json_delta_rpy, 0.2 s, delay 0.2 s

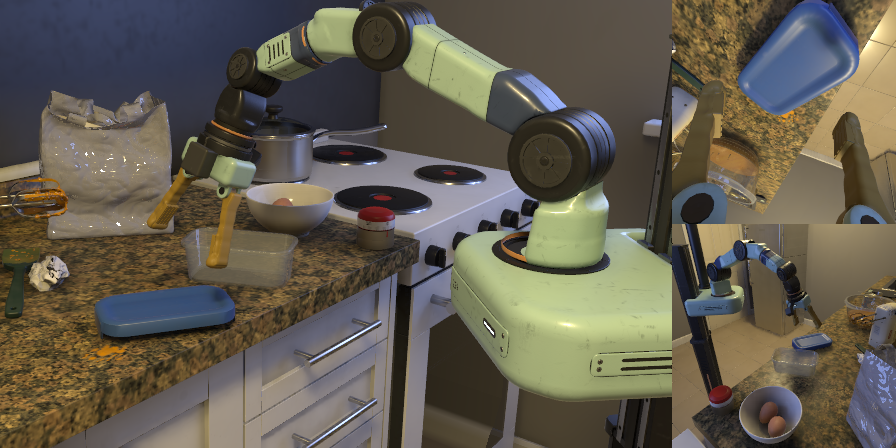R 425 -263 111, 37 5 -93, -63 74 -22, 100. Camera 419 783 459, -16 -94 -30, -99 16 3

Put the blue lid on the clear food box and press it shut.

{"arm": {"position": {"x": -3.2, "y": -2.1, "z": -0.5}, "rotation": {"roll": 4.8, "pitch": -2.6, "yaw": -5.5}}}
